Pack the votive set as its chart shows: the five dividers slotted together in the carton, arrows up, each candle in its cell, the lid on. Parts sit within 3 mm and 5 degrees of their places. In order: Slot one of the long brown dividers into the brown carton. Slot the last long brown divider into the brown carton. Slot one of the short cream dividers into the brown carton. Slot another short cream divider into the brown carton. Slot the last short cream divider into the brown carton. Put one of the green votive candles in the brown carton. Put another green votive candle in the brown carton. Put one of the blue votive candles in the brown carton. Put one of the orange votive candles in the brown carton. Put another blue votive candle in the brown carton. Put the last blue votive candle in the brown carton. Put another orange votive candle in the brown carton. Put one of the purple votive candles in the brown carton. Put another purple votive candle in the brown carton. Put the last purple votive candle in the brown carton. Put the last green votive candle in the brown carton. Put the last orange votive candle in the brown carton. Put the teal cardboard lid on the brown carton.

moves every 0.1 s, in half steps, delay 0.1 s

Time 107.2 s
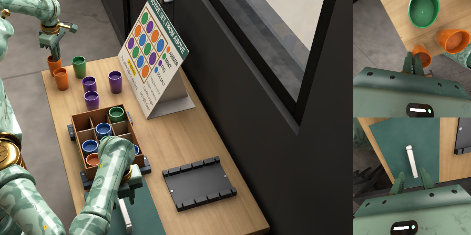C546 R466790448500600500594500533040e446738377 L392797620501600500469500405004e319737621

L503400494
L521414473499498501500e528468508
L537436447499494501500e548460510
L550462427501492501500e565460510
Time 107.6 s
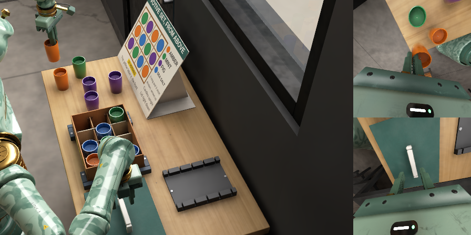C546 R466790448500600500594500533040e446738377 L396777614500600500471500404004e324731622

L557484419500490500500e574464507
L560494416497490500500e579466504
L559496415499492499500e583462494
L559498415500492500500
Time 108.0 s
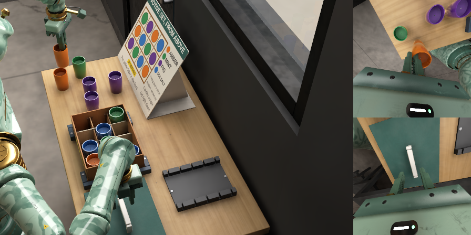C546 R466790448500600500594500533040e446738377 L409775596500600500478500402004e341723622

L560498414499490499500
L561498415499490499500
L560496416499490499500
L560496416499490499500
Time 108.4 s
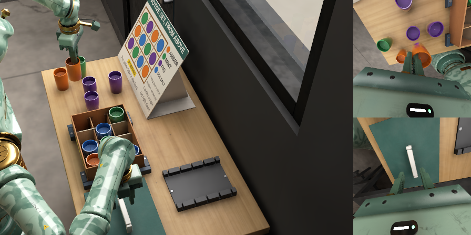C546 R466790448500600500594500533040e446738377 L422775578499600500486500401004e362716617

L560498414499492499500
L560498414499492499500
L561496415499490499500
L561496415499490499500
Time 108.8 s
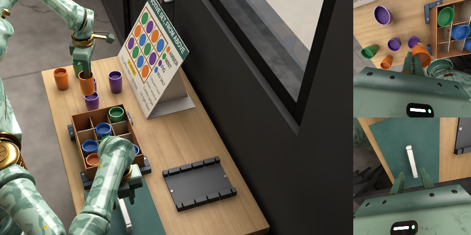C546 R466790447500600500594500533040e446738377 L434775562499600500492500400004e381711607

L561498415499490499500
L560498416499492499500
L561498415499492499500
L561498415499490499500
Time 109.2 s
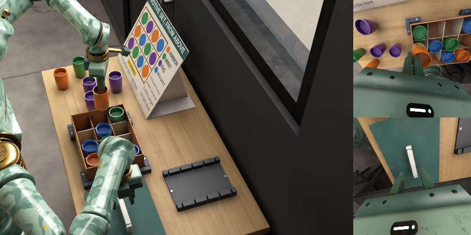C546 R466790447500600500594500533040e446738377 L447775544499600500499500400004e397709591

L560498414499490499500
L556500421500492497500
L548504432500492497500
L534512452
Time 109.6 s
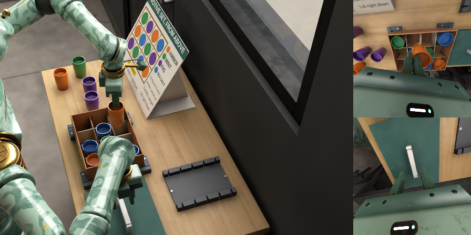C546 R466790447500600500594500533040e446738377 L461775525499600500507500400004e409711573

L521516473499498499500
L511510488
L503502497
hold
